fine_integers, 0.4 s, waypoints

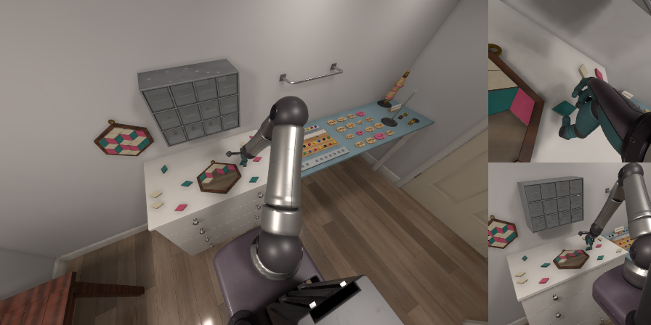R 595 -143 20, 0 1 -100, 96 -29 -1, 28, tips 16 17 106, 16 77 107, 6 43 74, -10 40 66, -21 39 60. Base. Camera 12 121 795, 57 -26 -78, -42 -91 0
59520,-14264,2033,-25191,-18641,2,2776,1636,1720,10648,1629,7669,10741,606,4323,7415,-971,3996,6598,-2101,3949,5977,0,0,0

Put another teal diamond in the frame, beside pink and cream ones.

59511,-14398,668,-25445,-18486,66,2484,1636,1920,10648,1629,7469,10741,609,4327,7357,-973,3996,6596,-2101,3949,5877,3,10,0
